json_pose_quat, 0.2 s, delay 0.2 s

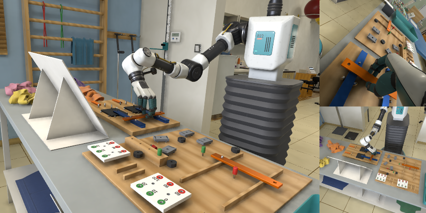R 581 -261 47, 0 0 -100, 19 98 0, 19, tips 15 30 124, 24 64 125, 6 64 125, -10 40 60, -21 39 55. Base. Camera 1261 386 315, -74 -63 -24, -66 75 7
{"arm": {"position": [0.581, -0.261, 0.047], "rotation": [0.001, 0.096, 0.995, 0.001], "gripper": 0.019, "thumb": [0.015, 0.030, 0.124], "index": [0.024, 0.064, 0.125], "middle": [0.006, 0.064, 0.125], "ring": [-0.010, 0.040, 0.060], "little": [-0.021, 0.039, 0.055]}, "base": [0.000, 0.000, 0.000]}

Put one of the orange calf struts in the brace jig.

{"arm": {"position": [0.581, -0.261, 0.080], "gripper": 0.004, "thumb": [0.017, 0.049, 0.118], "index": [0.023, 0.054, 0.122], "middle": [0.005, 0.055, 0.122], "ring": [-0.010, 0.041, 0.058], "little": [-0.021, 0.040, 0.052]}}
